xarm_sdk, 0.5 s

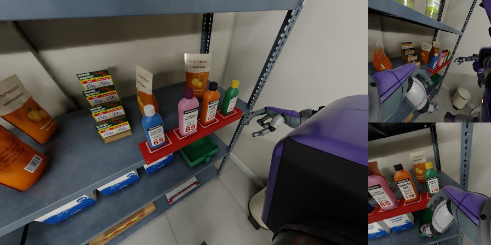R 295 -423 54, 31 64 -70, 90 -43 0, 46, tips 15 16 124, 23 77 126, 7 77 125, -10 40 66. L 241 280 214, -41 -58 -71, -82 58 0, 46, tips 15 -16 124, 23 -78 126, 6 -77 125, -10 -40 66. Base. Head -31 44. Camera 158 -43 389, 61 -37 -70, -52 -85 0
right.set_servo_cartesian([295.3, -423.1, 54.0, 179.8, -45.2, 64.7])
right.set_gripper_position(406)
right.move_thumb(15.0, 16.4, 124.1)
right.move_index(23.5, 77.4, 125.5)
right.move_middle(6.7, 77.2, 125.1)
right.move_ring(-9.9, 40.5, 65.6)
left.set_servo_cartesian([241.4, 280.1, 214.0, -179.9, -44.8, -125.4])
left.set_gripper_position(409)
left.move_thumb(14.9, -16.2, 124.3)
left.move_index(23.2, -77.5, 125.9)
left.move_middle(5.7, -77.4, 125.1)
left.move_ring(-10.0, -40.4, 66.2)
base.move(0.0, 0.0, 0.0)
head.move(-31.5, 44.3)

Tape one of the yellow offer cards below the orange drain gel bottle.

right.set_servo_cartesian([295.6, -423.0, 54.1, 179.8, -45.1, 64.7])
right.set_gripper_position(410)
right.move_thumb(14.2, 15.8, 124.1)
right.move_index(23.5, 77.3, 125.5)
right.move_middle(6.7, 77.1, 125.2)
right.move_ring(-9.9, 40.1, 65.3)
left.move_thumb(15.0, -15.9, 124.3)
left.move_index(23.6, -78.1, 125.7)
left.move_middle(5.7, -77.1, 125.1)
left.move_ring(-10.0, -40.4, 66.3)
base.move(0.0, 27.3, 0.0)
head.move(-31.4, 44.3)
